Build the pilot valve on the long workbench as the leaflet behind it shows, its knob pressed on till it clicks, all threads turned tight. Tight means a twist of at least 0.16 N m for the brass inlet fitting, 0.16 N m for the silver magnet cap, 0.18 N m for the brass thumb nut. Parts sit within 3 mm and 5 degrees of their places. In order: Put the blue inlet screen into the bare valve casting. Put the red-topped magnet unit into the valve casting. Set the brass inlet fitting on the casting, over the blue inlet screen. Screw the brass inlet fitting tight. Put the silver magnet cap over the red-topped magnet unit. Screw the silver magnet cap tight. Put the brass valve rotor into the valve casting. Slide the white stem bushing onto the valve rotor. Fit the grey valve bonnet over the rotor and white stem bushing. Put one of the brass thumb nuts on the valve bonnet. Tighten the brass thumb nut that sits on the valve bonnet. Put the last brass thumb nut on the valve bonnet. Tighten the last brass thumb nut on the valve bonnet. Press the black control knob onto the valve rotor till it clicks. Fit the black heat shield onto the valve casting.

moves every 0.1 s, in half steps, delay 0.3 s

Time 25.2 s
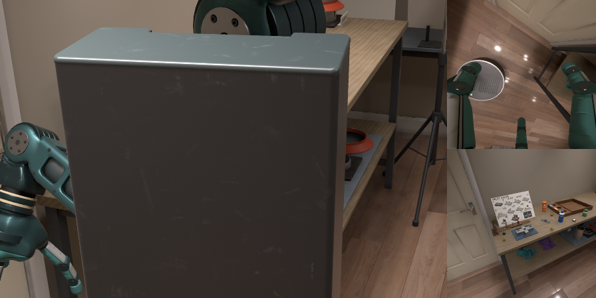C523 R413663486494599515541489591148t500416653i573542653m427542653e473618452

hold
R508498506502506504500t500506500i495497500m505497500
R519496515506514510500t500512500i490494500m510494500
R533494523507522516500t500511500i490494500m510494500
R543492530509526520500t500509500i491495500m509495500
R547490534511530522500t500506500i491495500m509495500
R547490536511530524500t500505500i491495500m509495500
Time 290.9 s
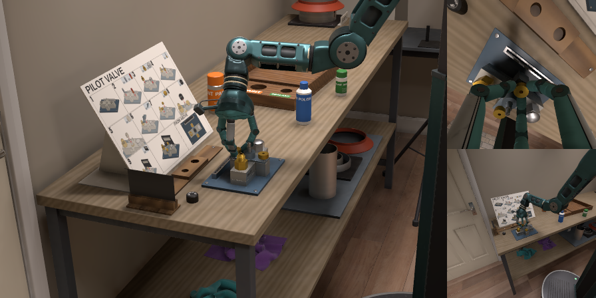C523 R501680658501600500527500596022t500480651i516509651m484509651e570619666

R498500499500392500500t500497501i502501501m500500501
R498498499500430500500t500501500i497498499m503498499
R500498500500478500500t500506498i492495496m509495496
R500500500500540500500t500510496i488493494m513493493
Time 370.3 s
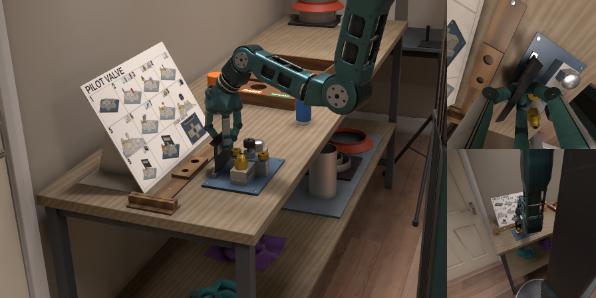C523 R494678661500600500592500461001t500491653i508504651m493504652e562628615

Ri496497497m505494496
Rt500510495i496497497m505494496
R500498498i496496497m505494496
Rm505494496
R500498496i496497498m505494496
Ri496497498m505494496
Ri496497498m505494497
R500500502i496496498m505494497
Ri496496498m505494497
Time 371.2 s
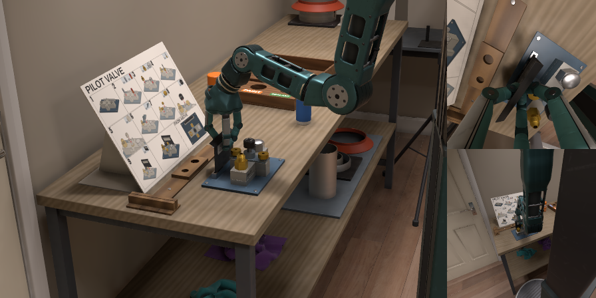C523 R494678661500600500592500461001t500491653i508504651m493504652e563628615

Rt500509496i493496496m508495495
R500500500
hold
hold
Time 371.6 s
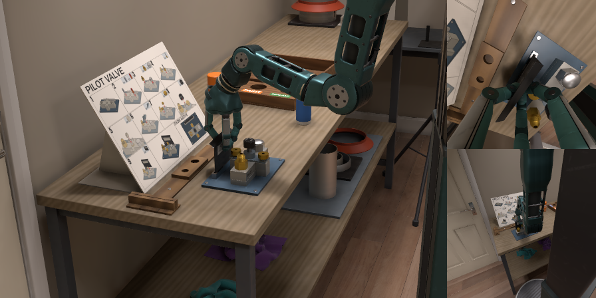C523 R494678661500600500592500461001t500491653i508504652m493504652e563628615

Rt500508496i495497497m506496496
Rt500507497i496498498m505497497
Rt500506497i497498498m504497497
Ri498499499m504498498
Rm503498498
Rt500504498i499499499m502498498
Rt500501500i499500500m501499500
Rt500499500i501500500m499500500
Rt500499500
Rt500499500i502501500m499501500
hold
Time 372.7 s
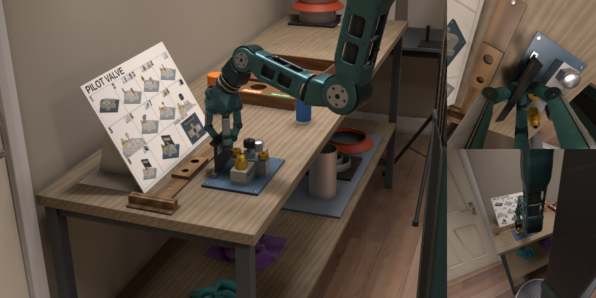C523 R494678661500600500592500461002t500490653i508505652m492504652e563628615

Rt500499499i502501500m498501500
Rt500498499m497502500
Ri500500499m498501500
Ri500500501
Rt500498500i502501501m498501500
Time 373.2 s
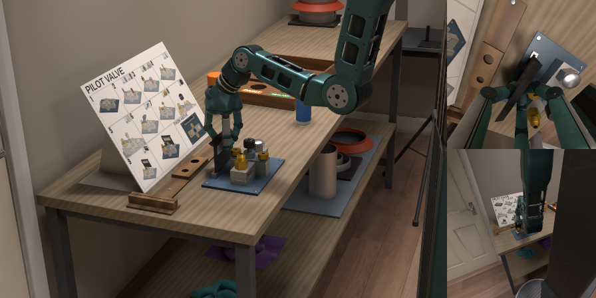C523 R494678661500600500592500461007t500487653i510506652m491505652e563628615

hold
Rt500499500i502501500
hold
hold
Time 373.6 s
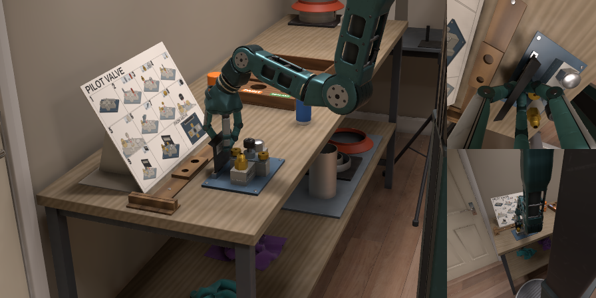C523 R494678661500600500592500461010t500486653i511506652m489506653e563628615

Rt500506499i496498500m504497500
hold
Rt500506500m505497500
Rt500501500i496498500m505497500
Rt500499500i500500499m505497500
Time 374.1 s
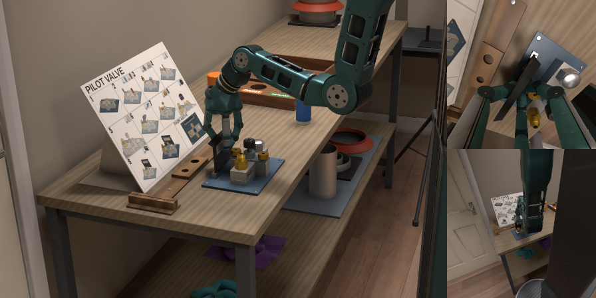C523 R494678661500600500592500461009t500487653i511506652m489506653e563628615

Rt500503498i497498498m504498497
Rt500508496i494496496m506496495
hold
Rt500507497m505497497
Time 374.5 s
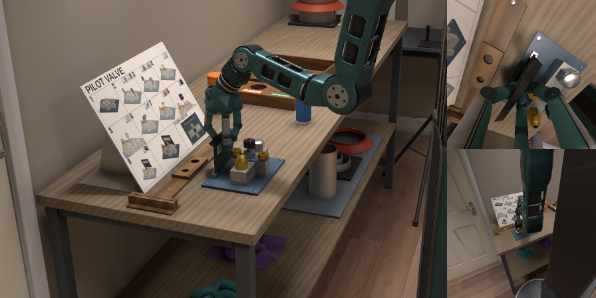C523 R494678661500600500592500461003t500488653i509505653m492504654e563628615

R502498498502500502500
R504498498504500504500
R506500497m505496497
R504500498502500504500
R504500498502500504500
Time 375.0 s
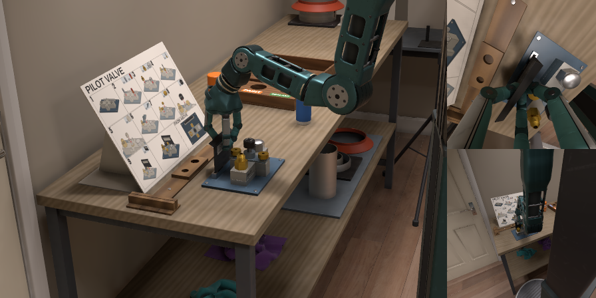C523 R494678661499600500592501461001t500490652i507504651m493504652e563629615

R502500500502500504500
R500500500
R498500500i496496497m504496497
R496500502i496496497m504496497
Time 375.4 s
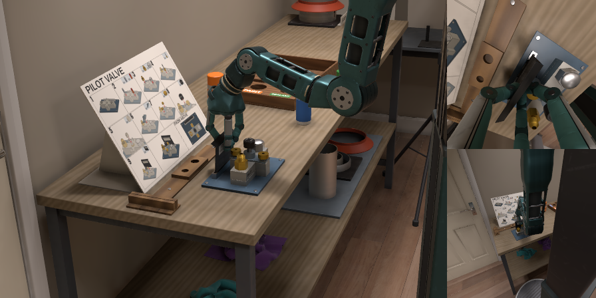C523 R495678661496600502592504461001t500490652i507504651m493504652e565629613

Ri496496497m504496497
R496500502i495497497m506496496
hold
hold
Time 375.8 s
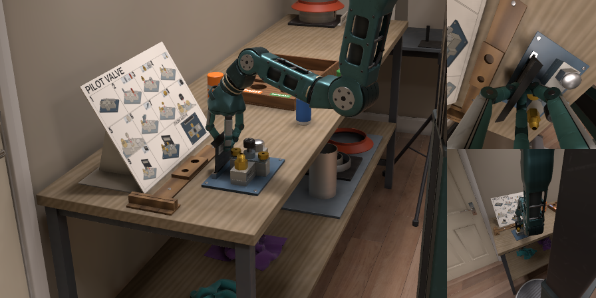C523 R494678661495600502592505461001t500490652i507504651m493504652e565629613

R500500500
hold
hold
hold
Rt500505498i496498498m505497497
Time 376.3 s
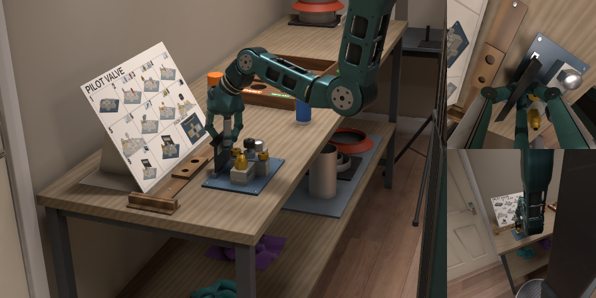C523 R494678661495600502592505461001t500490652i507504651m493504652e565629613

Rt500504498i497498499m504498498
Ri498499499m503498498
hold
Rt500503499m502499499
Ri499499500
Rt500502499i499500500m501500499
Rt500500499i502501501m498501500
Rt500499499i503502500m497502500
Rt500499500i503502501
Rt500499500m497502501
Rt500498500i503501500m497502500
Ri502501500m498501500
